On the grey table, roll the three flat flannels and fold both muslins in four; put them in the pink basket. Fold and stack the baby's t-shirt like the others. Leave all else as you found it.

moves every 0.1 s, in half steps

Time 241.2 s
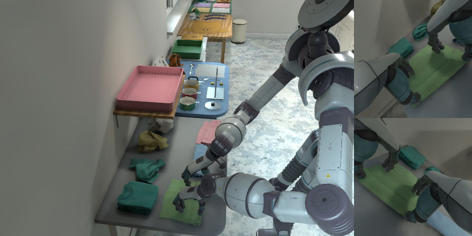C534 R524776519505600499400505505066t521514653i530601655m506601655e599737622 L514776481505600499592495461063t521484653i530401655m506401654e610674395

hold
L500502502
hold
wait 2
R506500498500500502500t500503500i500498500m500498500 L504500498500500502500t500497500i500502500m500501500
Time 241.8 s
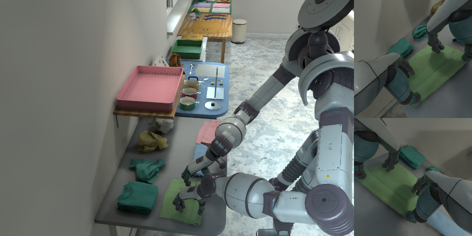C534 R524776519505600499400505505066t521514653i530601655m506601655e599737622 L514776481505600499592495461063t521484653i530401655m506401654e610675395

R510500497500500504500t500507500i500495500m500495500 L510500497500500504500t500494500i500505500m500505500
R512500497502500504500t500509500i500492500m500491500 L514498497502500504500t500491500i500508500m500508500
R512500497502500504500t500511500i500490500m500490500 L514498497502500504500t500489500i500510500m500510500
R512500497500500504500t500510500i500489500m500489500 L512500495500500504500t500490500i500511500m500510500
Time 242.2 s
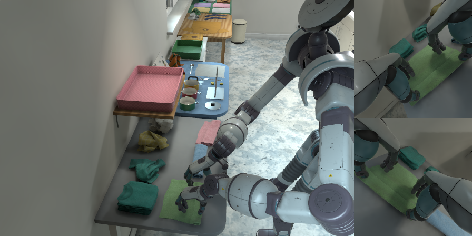C534 R526776518502600500400502505048t521524653i530593655m506592655e600738622 L517776480502600500592498461045t522475653i530409655m506409654e612673394

R512502497500500504500t500509500i500489500m500493500 L512502497500500504500t500491500i500505500m500506500
R512500497500500504500t500507500i500495500m500495500 L512498499502500504500t500499500i500505500m500504500
R512498497502500504500t500502500i500496500m500496500 L514500499502500504500t500498500m500504500
R512498497502500504500t500499500i500499500m500499500 L514500497500500504500t500502500i500501500m500499500
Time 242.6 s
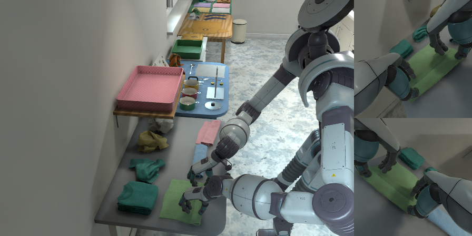C534 R528776518500600500400500505030t521533653i530583655m506584655e602739622 L519776480500600500592501461031t522469653i530417655m506416654e614672393

R512500495500500504500t500505499i500495499m500497499 L514500495500500504500t500493499i500505499m500502500
R512500497500500504500t500501500i500499500m500499500e502500504 L512500495500500504500t500500501i500501500m500501500
R512500497500500504500t500501500i500499500 L512500497500500504500t500501500m500499500
R510498497502500506500t501507499i500496499m500497499 L512498499502500504500t500493499i500505499m500503500
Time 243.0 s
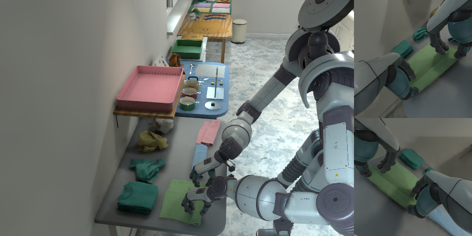C534 R531776517497600500400497505027t521534653i530581654m506582655e603739623 L521776479497600501592503461029t521467653i529419655m506417654e616670392

R512500497t500500501i500501500m499500500 L514500499502500504500t500499500i500499500m500501500
R512500497500500504500 L514500497500500506500
R512502495500500504500t499496501 L514502497
R510504497502500506500t500499500 L510504497500500506500
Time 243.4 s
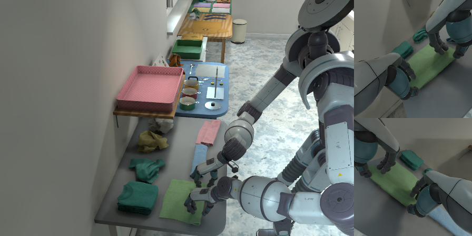C534 R533776517493600501400493505026t521535654i530581654m505582654e604740623 L524776479494600501592506461027t521466653i530419655m506418654e618669391

R506508498502500506500 L506506498502500506500
R504510500502500506500 L506510498502500506500
R504510500501500508500 L504510498503500508500
R504510500500500506500 L504512500
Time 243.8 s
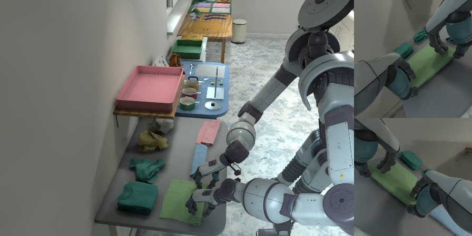C534 R534777516489599502401489505027t521534654i530581654m505582655e605740623 L525777478489599503592511461027t521466653i530418655m506418654e620669391

R502514500 L502514500
R500514500500500502500 L500514500500500502500
R500514500 L500514500
R500512500500500502500 L500514500500500502500
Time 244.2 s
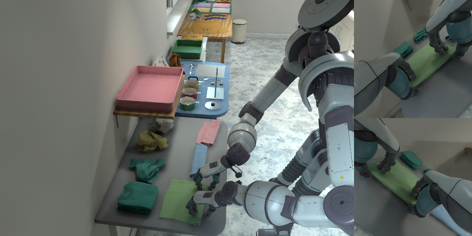C534 R534780516487599503401487505027t521534654i530581654m505582655e607741623 L525780478487599503591513461027t521466653i530418655m506418654e621671391

R500512500e496498502 L500510500
L502508500
hold
L500502500
R500502500
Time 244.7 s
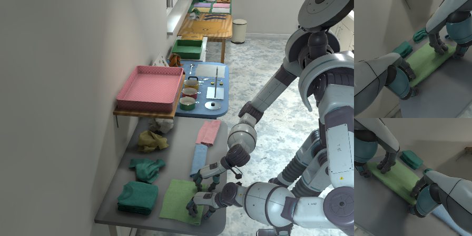C534 R534782516486599503401486505027t521535653i530581654m505582655e606741623 L525782478487599503591514462027t521466653i530418655m506418654e621673391

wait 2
Rt500504500i500497500m500496500 Lt500497500i500503500m500503500
Rt500506500i500496500m500495500 Lt500496500i500505500m500504500
Ri500496500m500495500 Lt500496500i500505500m500505500
Rt500505500i500496500m500495500 Lt500496500i500505500m500505500
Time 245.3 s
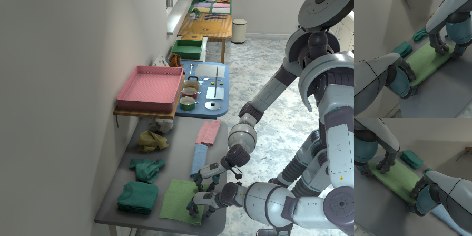C534 R534782516487599503401486505018t522540653i530578654m505577655e606741623 L525782478487599503591514461020t521463653i530422655m506422654e621673391

Rt500505500i500495500m500495500 Lt500496500i500506500m500505500
Rt500505500i500495500m500494500 Lt500496500i500506500m500505500
Rt500505500i500495500m500494500 Lt500496500i500506500m500505500
Rt500505500i500495500m501494500 Lt500496500i500507499m500505500
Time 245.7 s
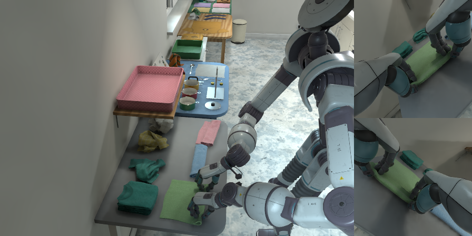C534 R534782516486599503401486505006t522545654i530573655m505571655e606741623 L525782478487599503591514461010t522458653i530428655m506428655e621673391

Rt499505500i500494500m501494500 Lt500496500i500507499m500505500
Rt499506499i500494499m500493499 Lt500495500i500507500m500505500
Rt499507499i500492499m500493499 Lt500495500i500506500m500506500
Rt500503499i500492499m500496499 Lt500494499i500507498m500506499
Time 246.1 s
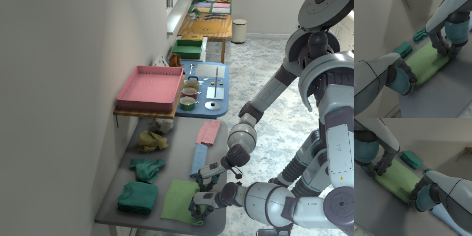C534 R534781516486599503401486505000t522547654i530569656m506566656e606741623 L525781478486599503591514461002t522456654i530434656m506433655e621673391

Rt500510497i500494498m500495498 Lt500496499i500505498m500507499
Rt502523492i499486494m501491495 Lt501485496i499512496m501505498
Rt503534486i499480490m501487493 Lt502474490i499520492m501507495
Rt504536484i499477489m501487493 Lt504464485i498527489m501510494
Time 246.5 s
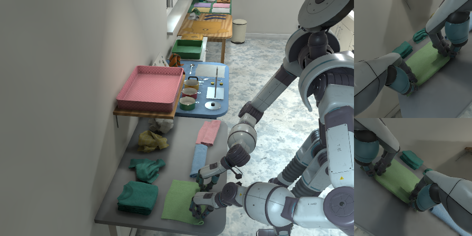C534 R534781516486599503401486505000t522549654i530568655m506565655e606741623 L525781478486599503591514461000t522455654i530435656m506437654e621673391

hold
Ri499477490
hold
hold
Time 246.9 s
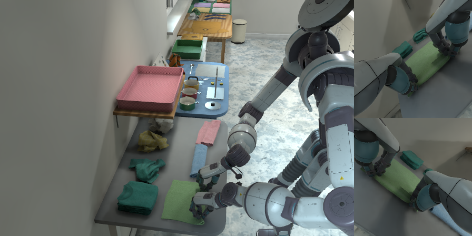C534 R534781516486599503401486505000t520550654i525568655m505564655e606741623 L525782478487599503591514462000t523455654i531436655m506440653e621673391

R500502502
R506500500500498498500 L508502497
R514500499 L518500497500498498500
R518500499500496496500 L524500496498496496500
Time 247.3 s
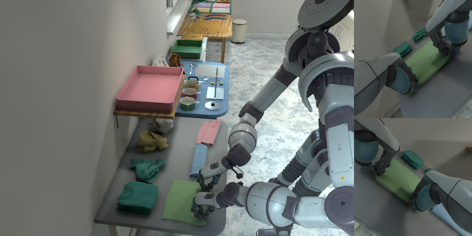C534 R536781516487599502401487504000t520550654i525568655m505564655e607741624 L527781478487599503592513462000t523455654i531436655m506440653e622672391

R520498497500496496500 L524500494498496496500
R518498497500496496500 L524498494500496496500
R518498497500496496500 L524498494500496496500
R516498497500496496500 L522498494500496496500
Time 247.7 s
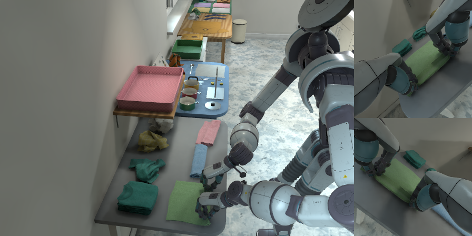C534 R540781515490599502401490501000t520550654i525568655m505564655e608742624 L532781477490599502593510465000t523455654i532436655m506440653e623669390

R518498497500496496500 L522498496498496496500
R518498497500496496500 L522498496500496494500
R516498497500496496500 L522498496500496496500
R510498497
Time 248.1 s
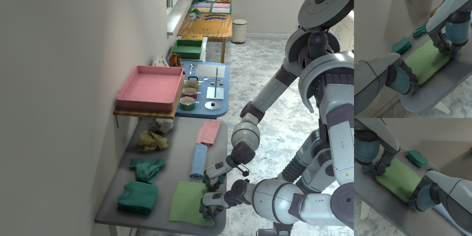C534 R543780515492600501400492498000t520550654i525568655m505564655e609742625 L537780476492600502594508468000t523455654i532437655m506440653e624666389

L506500498
hold
hold
R496496500497500490500e490494499 L498496500497500490500
R494490500497500480500 L494492500497500480500
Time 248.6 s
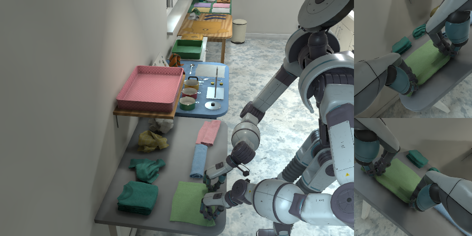C534 R543780515495600501400495498000t520549654i525568655m505564655e608742625 L537780476495600501595505468000t523455654i532437655m506440653e624666389

R492486503496500474500 L490488501496500474500
R492490503496500474500 L490490501496500474500
R486490503496500472500t505535485 L488488503496500472500
R482490503496500472500 L482488503496500472500
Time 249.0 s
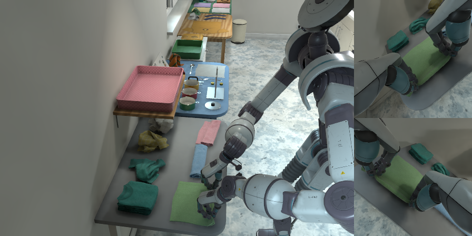C534 R542778515512599498401512498000t520549654i525568655m505564655e605740623 L536778476512599498594488468000t523455654i532437655m506440652e619666390

R480490503494500470500e475488486 L480492503496500470500
R478492504494500470500 L478492504494500470500
R474494506496500470500 L476494504494500470500
R474498506496500470500 L472498504496500470500e454536527
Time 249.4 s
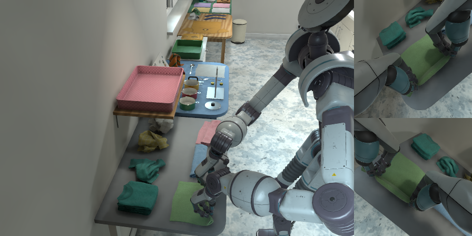C534 R539776515533594495405533497000t520550654i525568655m505564655e601738619 L533776477532595495589468468000t522455654i532437655m506441652e612672394

R472500504496500470500 L472502504496500470500
R470500504496500472500 L470502504494500470500
R472504504496500474500 L474504504494500472500
R476506506494502476500e466476494 L474506504496500476500
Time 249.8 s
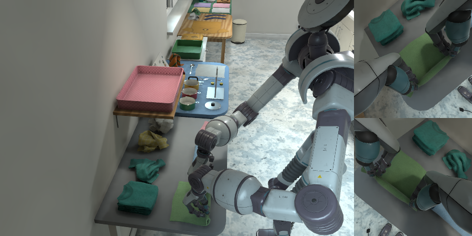C534 R534776516551586493414551496000t521550654i525568655m505564655e595735614 L528776478551586492581449470000t522455654i532437655m506441652e602680400

R476508506494502478500e458468505 L476510504496500478500
R474508506497500480500e462472499 L476510504496500478500
R476508504497500484500e475482488 L478510504495500482500
R478506504497500488500 L478506504497500488500
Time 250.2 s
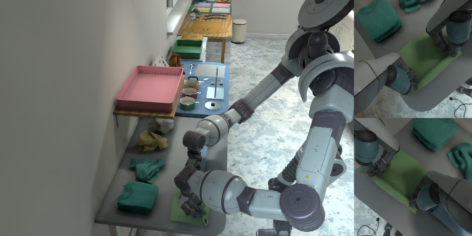C534 R530778517563577490422563494000t521550654i525568655m505564655e589730613 L524778478563577491572437471000t522455654i532437655m506441652e595687407

R478502504499500490500 L478502504497500490500
R482504503499500490500 L480502503497500492500
R488504503 L488504503
L494500500500500498500
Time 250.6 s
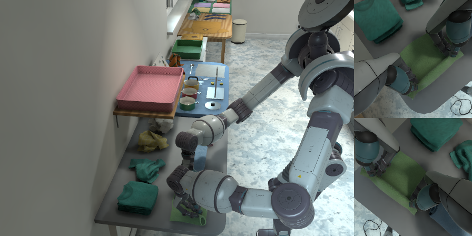C534 R526778517568573490426567494000t521550654i525568655m505564655e586728611 L520778479567573490569433472000t522455654i532437655m506441652e590690411

hold
hold
hold
hold
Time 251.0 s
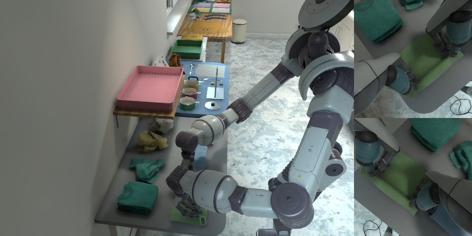C534 R526778517567573490426567494000t521550654i525568655m505564655e586728611 L520778479567573490569433472000t522455654i532437655m506441652e590690412

L500502498
R498502500
hold
hold
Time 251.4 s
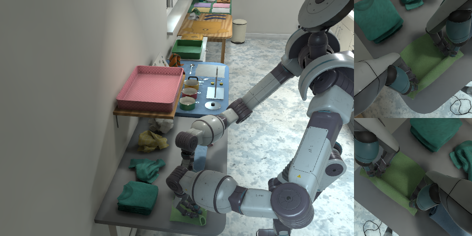C534 R526778517567573490426567494000t521550654i525568655m505564655e586728611 L520778479567573490569433472000t522455654i532437655m506441652e590690412

hold
Rt504530487i503479491m502491495 L498500500t502469487i497520491m500503498
R498500502t502511494i503493496m501503498 Lt501486494i498501499m500491501
Rt501489499i504512500m501517500 L498500500t499507498i499486500m500478502
Rt501481500i504516500m500515500 Lt500516500i499481500m500482502
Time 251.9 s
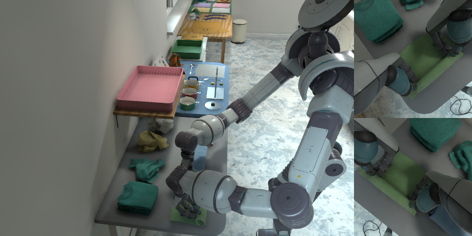C534 R526778518567573490426567494008t522545652i528574654m506574654e586728611 L520778479567573490569433472008t521455652i530429655m506426654e590690412

Rt500479500i503517500m500517500 Lt500520501i500480499m500483501
Rt500489500i502508500m500509500 Lt500511501i500489499m500489501
Rt500497500m500508501 Lt500503500i500497499m500490501
Ri500499500m500507501 Lt500499500i500501500m500491502
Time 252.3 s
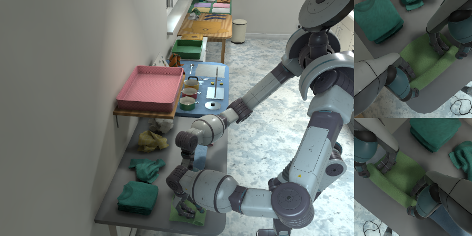C534 R526778518567573490426567494034t522530653i530586655m506583653e586728611 L520778479567573490569433472034t522470653i530414654m506418653e590689412

R498502500500500500500t500501500m500507501 L498504500500502500500m500491502
R496502500500500502500m500507502 L496504500500502502500m500491502
R494502500500500504500 L494502500500500504500m500491503
R492502501501500508500 L494502500500500506500m499491503
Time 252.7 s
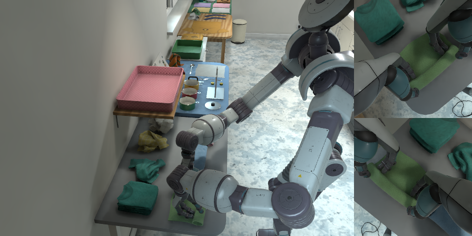C534 R525778518565575490424565494034t522530653i530585654m506585654e586728611 L519778479565575490571435472034t521469653i530415655m506416654e590689411

R490500501503500510500 L492502501503500510500m499491502
R488500503503500514500 L490502503503500516500
R486498503503500518500 L486500503503500518500
R486498503503500520500m500502501 L486498503503500518500
